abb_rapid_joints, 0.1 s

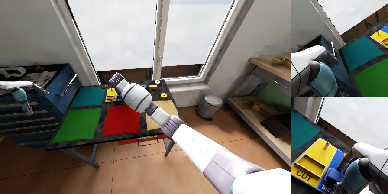R joints 69 3 -43 79 6 -83 43, 850 94 837, 0 0 -100, 100 -2 0, 27, tips 21 33 154, 30 80 155, 6 79 154. L joints 39 64 2 112 59 -80 19, 658 508 1031, 0 0 -100, -100 0 0, 119, tips 21 13 152, 30 -130 154, 6 -130 154. Torso joints 465. Base. Head -10 45. Camera 204 -14 1426, 70 -12 -71, -17 -99 0
T_ROB_R: MoveAbsJ [68.8,2.8,-43.5,78.6,6.4,-82.5,43.3], vmax, fine, tool0;
T_ROB_R: g_MoveTo 26.5;
T_ROB_R: Set_thumb [20.6,32.7,153.7];
T_ROB_R: Set_index [30.0,79.8,154.7];
T_ROB_R: Set_middle [5.5,79.4,154.1];
T_ROB_L: MoveAbsJ [39.5,64.5,1.7,112.1,59.3,-79.9,19.4], vmax, fine, tool0;
T_ROB_L: g_MoveTo 119.0;
T_ROB_L: Set_thumb [21.4,13.5,151.9];
T_ROB_L: Set_index [29.9,-129.6,153.6];
T_ROB_L: Set_middle [5.8,-130.1,154.5];
Set_torso [464.6];
Set_base [0.0,0.0,0.0];
Set_head [-9.9,45.1];

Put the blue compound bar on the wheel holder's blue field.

T_ROB_R: MoveAbsJ [68.8,2.8,-43.5,78.4,6.5,-82.5,43.3], vmax, fine, tool0;
T_ROB_R: g_MoveTo 28.2;
T_ROB_R: Set_thumb [20.6,32.9,153.4];
T_ROB_R: Set_index [30.0,81.9,154.7];
T_ROB_R: Set_middle [5.5,81.5,154.1];
T_ROB_L: MoveAbsJ [39.6,64.5,1.7,112.0,59.3,-79.9,19.3], vmax, fine, tool0;
Set_base [0.0,0.1,0.0];
Set_head [-9.8,45.0];
